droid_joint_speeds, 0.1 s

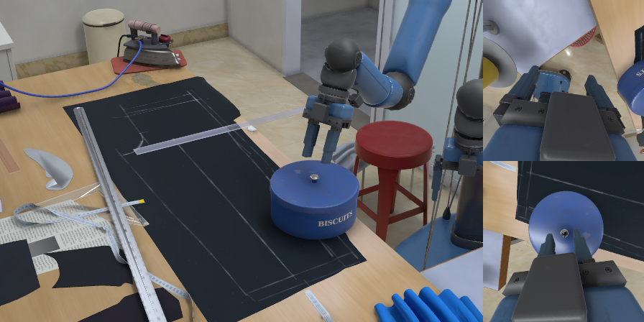R joints 21 30 102 1 -107 0, 607 -415 156, 39 -14 -91, -35 -94 -1, 38. L joints -29 60 42 0 -102 29, 648 -103 128, 0 0 -100, 0 -100 0, 94. Torso joints 608. Camera 1901 -152 934, -81 -28 -52, -31 95 -3

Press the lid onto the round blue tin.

[-0.02, -0.13, 0.73, -0.04, -0.30, -0.02, 0.31, 0.00, -0.01, 0.03, 0.00, -0.02, 0.00, 0.00, 0.000]
